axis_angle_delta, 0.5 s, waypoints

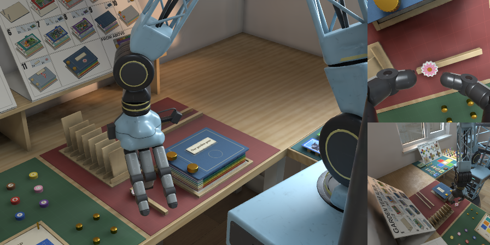R 472 218 48, 0 0 -100, -96 28 0, 32, tips 0 -29 158, 30 125 157, 0 26 160, -30 123 158. Camera -335 735 747, 68 -54 -50, -62 -78 0

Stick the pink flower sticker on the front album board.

position: -0.1 0.8 -1.3; rotation: 0.03 -0.02 1.00 8.0; gripper: 3.2; thumb: 0.0 0.0 0.0; index: 0.0 0.0 0.0; middle: 0.0 0.0 0.0; ring: 0.0 0.2 -0.1
